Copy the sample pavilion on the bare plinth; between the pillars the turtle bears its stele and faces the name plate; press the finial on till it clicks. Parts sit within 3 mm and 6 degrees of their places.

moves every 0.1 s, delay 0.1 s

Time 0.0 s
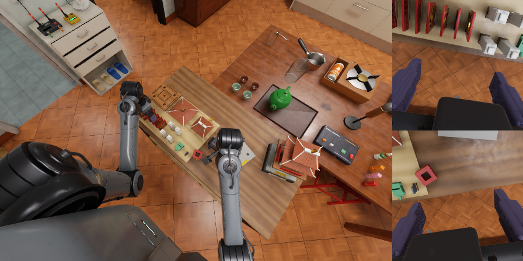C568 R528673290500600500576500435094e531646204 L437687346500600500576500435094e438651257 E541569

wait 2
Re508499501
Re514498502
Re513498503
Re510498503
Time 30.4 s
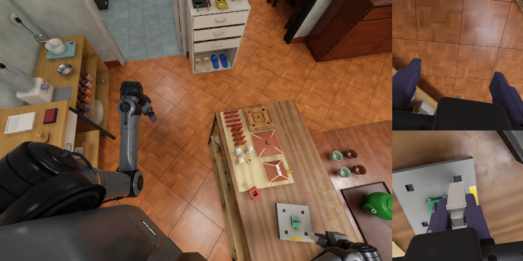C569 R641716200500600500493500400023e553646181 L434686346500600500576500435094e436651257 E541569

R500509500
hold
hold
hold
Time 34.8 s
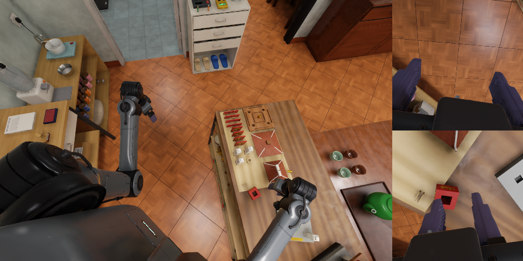C569 R592706256500600500586500449038e536650186 L434686346500600500576500435094e436651257 E541569

R472499532500482500500
R473499533500482500500
R473499533500482501500
R472499533501481501500
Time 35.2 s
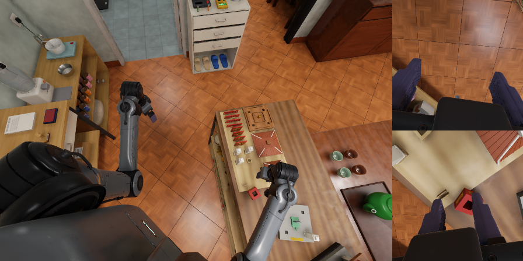C569 R580705271500600499597500475038e537648193 L434686345500600500576500435094e436651257 E541569

R472499533501481500500
R473500532500482500500
R474501532500482500500
R477506528500484500500
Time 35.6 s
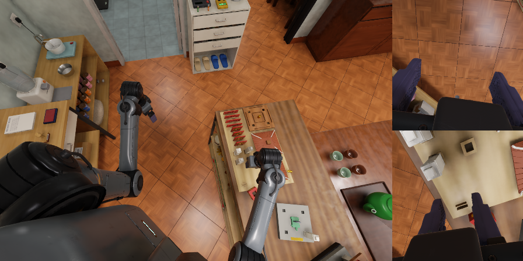C569 R568705285500600500600500504038e538646201 L434686346500600500576500435094e436651257 E541569

R482511521500487500500
R489514512500492501500
R496514505
R499508501
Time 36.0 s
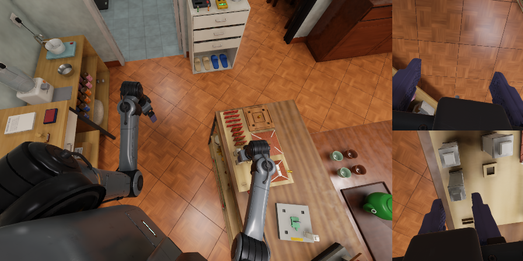C569 R562711292500600499599500517038e540643206 L434686345500600500576500435094e436651257 E541569

hold
hold
hold
R500509500
R500517500
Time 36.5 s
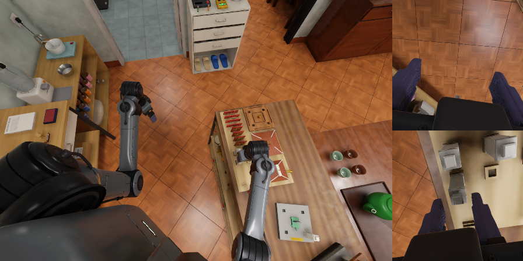C569 R562712292500600500599500517038e540643207 L434686345500600500576500435094e436651257 E541569

R500520499
R501519500
R501515500
R501510500
